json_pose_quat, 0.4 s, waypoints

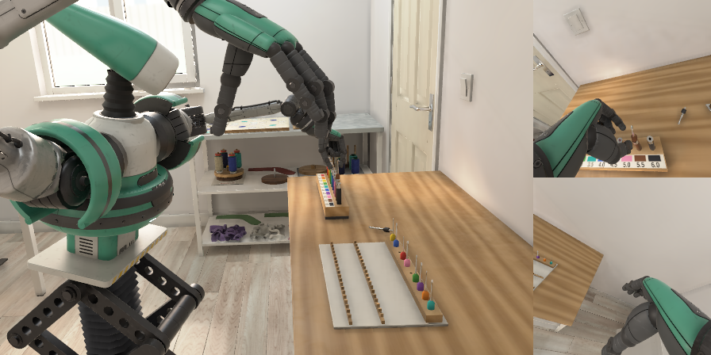R 482 -387 435, 0 0 -100, 100 0 0, 96, tips 15 -12 123, 21 106 124, 4 106 125, -13 107 122, -28 104 102. L 461 505 154, 18 -26 -95, -85 -53 -2, 10, tips 15 -29 124, 15 -64 125, 6 -43 75, -10 -40 66, -22 -39 59. Base. Camera 603 -880 522, -24 93 -28, 97 24 -5
{"right": {"position": [0.482, -0.387, 0.435], "rotation": [0.000, 0.707, 0.708, 0.000], "gripper": 0.096, "thumb": [0.015, -0.012, 0.123], "index": [0.021, 0.106, 0.124], "middle": [0.004, 0.106, 0.125], "ring": [-0.013, 0.107, 0.122], "little": [-0.028, 0.104, 0.102]}, "left": {"position": [0.461, 0.505, 0.154], "rotation": [0.069, 0.863, -0.480, 0.143], "gripper": 0.010, "thumb": [0.015, -0.029, 0.124], "index": [0.015, -0.064, 0.125], "middle": [0.006, -0.043, 0.075], "ring": [-0.010, -0.040, 0.066], "little": [-0.022, -0.039, 0.059]}, "base": [0.000, 0.000, 0.000]}

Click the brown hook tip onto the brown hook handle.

{"right": {"position": [0.482, -0.387, 0.434]}, "left": {"position": [0.466, 0.495, 0.128], "thumb": [0.015, -0.028, 0.125], "index": [0.015, -0.065, 0.126], "ring": [-0.010, -0.040, 0.067], "little": [-0.021, -0.039, 0.060]}}
